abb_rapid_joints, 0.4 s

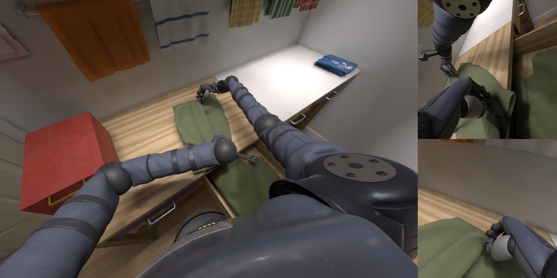R joints 50 24 -21 43 76 -52 -26, 736 -263 180, 9 47 -88, 96 21 21, 0, tips 16 47 121, 19 62 126, 4 58 125, -13 53 122, -27 55 109. L joints 58 -10 -93 95 22 -87 59, 370 -211 178, 11 14 -98, -75 66 1, 0, tips 13 -58 117, 23 -58 126, 3 -51 124, -12 -48 122, -27 -51 109. Torso joints 679. Base. Head -25 55. Camera 115 -31 724, 52 -24 -82, -42 -91 0
T_ROB_R: MoveAbsJ [50.2,24.3,-21.4,42.5,75.8,-52.3,-26.4], vmax, fine, tool0;
T_ROB_R: g_MoveTo 0.0;
T_ROB_R: Set_thumb [16.4,46.8,120.8];
T_ROB_R: Set_index [19.1,61.9,126.2];
T_ROB_R: Set_middle [3.6,58.2,125.3];
T_ROB_R: Set_ring [-13.0,53.3,122.1];
T_ROB_R: Set_little [-27.1,55.0,109.5];
T_ROB_L: MoveAbsJ [57.6,-10.2,-92.6,95.2,21.8,-86.5,58.8], vmax, fine, tool0;
T_ROB_L: g_MoveTo 0.0;
T_ROB_L: Set_thumb [12.9,-58.4,117.0];
T_ROB_L: Set_index [22.7,-57.6,126.3];
T_ROB_L: Set_middle [3.3,-51.0,124.0];
T_ROB_L: Set_ring [-12.1,-48.4,122.0];
T_ROB_L: Set_little [-27.4,-50.9,109.2];
Set_torso [678.5];
Set_base [0.0,0.0,0.0];
Set_head [-25.1,55.0];

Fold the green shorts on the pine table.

T_ROB_R: MoveAbsJ [50.4,24.3,-21.3,42.0,76.0,-52.3,-26.9], vmax, fine, tool0;
T_ROB_R: g_MoveTo 14.5;
T_ROB_R: Set_thumb [14.6,29.9,124.7];
T_ROB_R: Set_index [21.0,61.3,125.5];
T_ROB_R: Set_middle [4.1,62.2,125.2];
T_ROB_R: Set_ring [-13.0,62.2,121.7];
T_ROB_R: Set_little [-27.3,63.5,109.5];
T_ROB_L: MoveAbsJ [57.5,-10.8,-92.6,94.5,21.7,-86.4,58.8], vmax, fine, tool0;
T_ROB_L: g_MoveTo 10.4;
T_ROB_L: Set_thumb [15.6,-29.3,124.9];
T_ROB_L: Set_index [20.7,-60.0,125.2];
T_ROB_L: Set_middle [3.6,-60.6,125.7];
T_ROB_L: Set_ring [-12.8,-59.9,121.7];
T_ROB_L: Set_little [-27.8,-60.8,109.1];
